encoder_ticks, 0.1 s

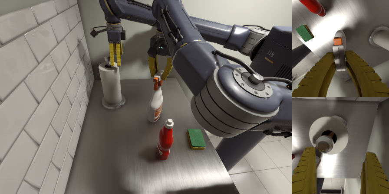R joints 95 28 -79 65 136 -131 85, 730 -239 1162, 0 0 -100, 0 -100 0, 110. L joints 97 8 -77 92 -130 131 -78, 536 -61 1182, 0 0 -100, 90 -44 0, 21. Camera 641 435 1486, -8 -76 -65, -100 6 5
3133,2362,1147,2783,3598,558,3015,110,3151,2139,1172,3096,570,3534,1166,21

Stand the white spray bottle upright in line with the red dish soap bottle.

3133,2362,1147,2783,3598,558,3015,110,3149,2140,1170,3097,570,3532,1168,4
